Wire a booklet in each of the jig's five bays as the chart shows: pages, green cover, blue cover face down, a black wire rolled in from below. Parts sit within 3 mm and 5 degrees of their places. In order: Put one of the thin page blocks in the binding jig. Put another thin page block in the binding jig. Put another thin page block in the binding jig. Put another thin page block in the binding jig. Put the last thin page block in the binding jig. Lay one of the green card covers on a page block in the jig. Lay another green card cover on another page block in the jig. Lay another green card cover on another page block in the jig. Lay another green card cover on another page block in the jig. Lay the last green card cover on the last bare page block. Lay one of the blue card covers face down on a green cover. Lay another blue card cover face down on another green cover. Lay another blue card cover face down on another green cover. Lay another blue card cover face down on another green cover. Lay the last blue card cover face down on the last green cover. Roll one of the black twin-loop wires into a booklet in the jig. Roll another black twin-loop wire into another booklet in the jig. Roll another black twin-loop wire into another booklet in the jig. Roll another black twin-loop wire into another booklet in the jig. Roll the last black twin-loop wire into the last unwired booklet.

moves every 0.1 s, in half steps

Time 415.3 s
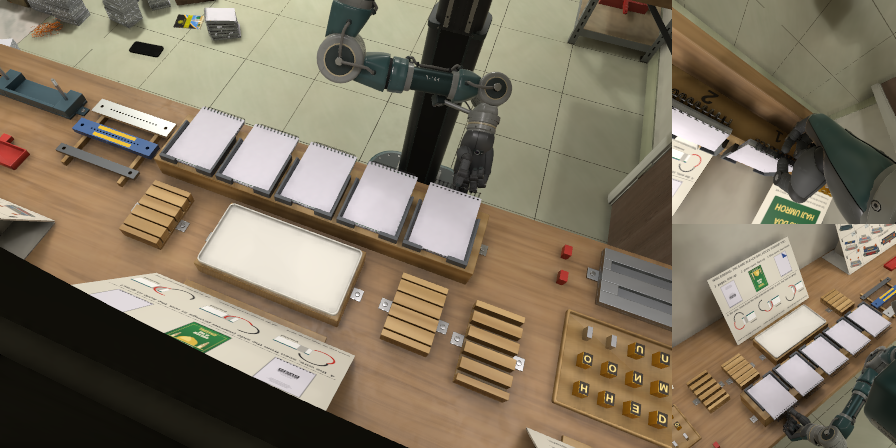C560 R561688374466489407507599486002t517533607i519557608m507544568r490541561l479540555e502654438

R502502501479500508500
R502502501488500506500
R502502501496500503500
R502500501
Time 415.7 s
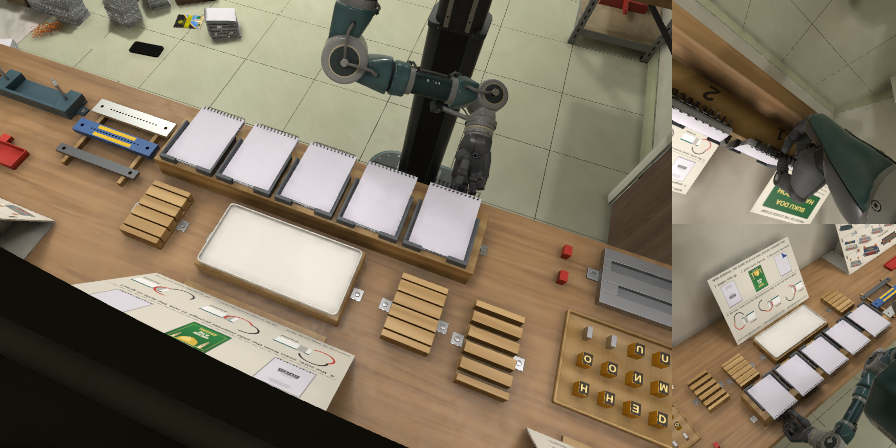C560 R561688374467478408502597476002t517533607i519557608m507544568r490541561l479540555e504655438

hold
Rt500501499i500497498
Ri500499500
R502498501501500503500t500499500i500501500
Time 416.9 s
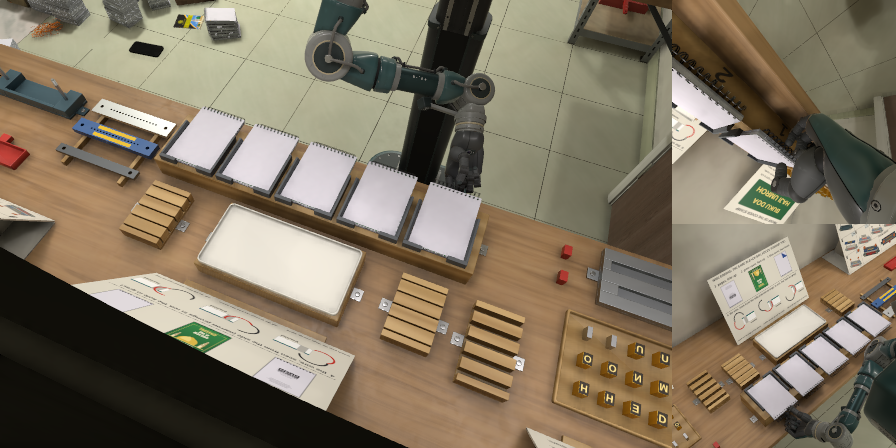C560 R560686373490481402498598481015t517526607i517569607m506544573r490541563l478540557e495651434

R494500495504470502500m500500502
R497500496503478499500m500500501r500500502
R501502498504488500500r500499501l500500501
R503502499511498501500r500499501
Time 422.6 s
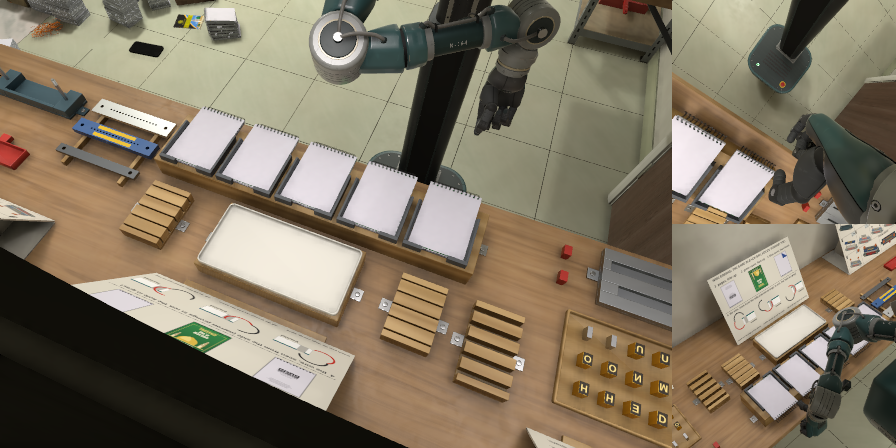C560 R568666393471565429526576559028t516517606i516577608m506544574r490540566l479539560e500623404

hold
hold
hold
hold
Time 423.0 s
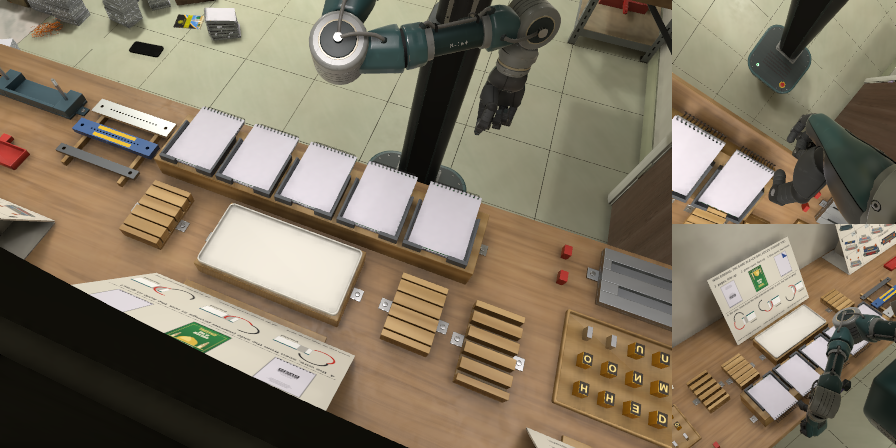C560 R568666393471565430526576559028t516517606i516577608m506544574r490540566l479539560e500623404

hold
hold
hold
hold
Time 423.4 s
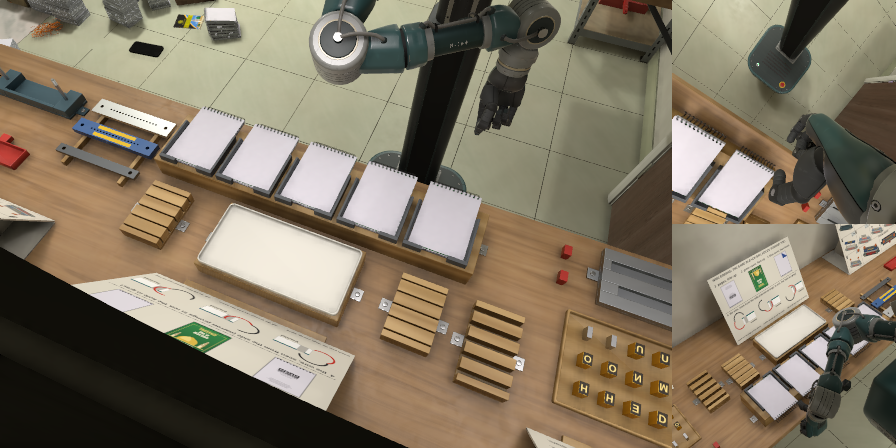C560 R568666393471565430526576559028t516517606i516577608m506544574r490540566l479539560e500623404

done
